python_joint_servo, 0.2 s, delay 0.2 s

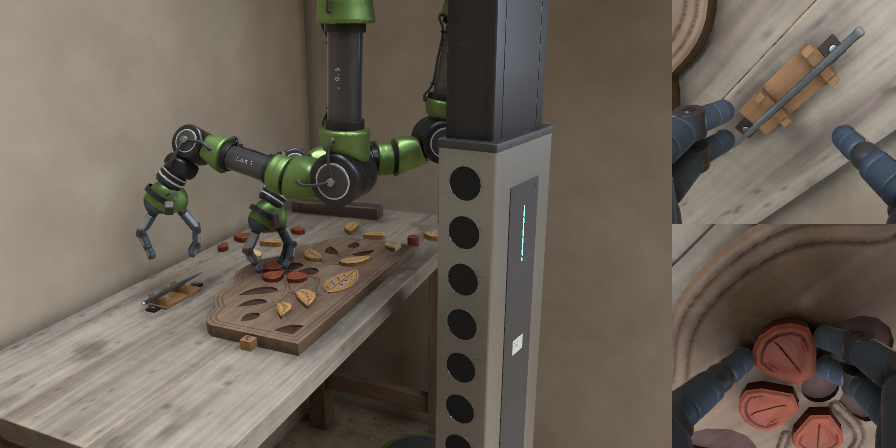R joints -51 3 87 15 -53 156, 357 160 32, 1 -1 -100, -33 -94 0, 41, tips 0 -29 145, 12 29 146, -12 29 146. L joints 13 -6 109 -26 -72 -139, 458 354 102, 0 0 -100, 61 79 0, 67, tips 0 43 145, 12 -42 147, -12 -42 147. Torso joints 730. Base. Camera -679 1157 560, 61 -73 -29, -77 -63 -3
right.servo_j([-0.898, 0.059, 1.522, 0.255, -0.927, 2.719])
right.gripper.move(0.041)
right.move_thumb(0.000, -0.029, 0.145)
right.move_index(0.012, 0.029, 0.146)
right.move_middle(-0.012, 0.029, 0.146)
left.servo_j([0.223, -0.100, 1.899, -0.449, -1.254, -2.424])
left.gripper.move(0.067)
left.move_thumb(0.000, 0.043, 0.145)
left.move_index(0.012, -0.042, 0.147)
left.move_middle(-0.012, -0.042, 0.147)
torso.move(0.730)
base.move(0.000, 0.000, 0.000)

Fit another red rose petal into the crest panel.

right.servo_j([-0.894, 0.052, 1.591, 0.247, -0.987, 2.732])
right.gripper.move(0.051)
right.move_thumb(0.000, -0.034, 0.145)
right.move_index(0.012, 0.034, 0.146)
right.move_middle(-0.012, 0.033, 0.146)
left.servo_j([0.224, -0.101, 1.901, -0.448, -1.255, -2.425])
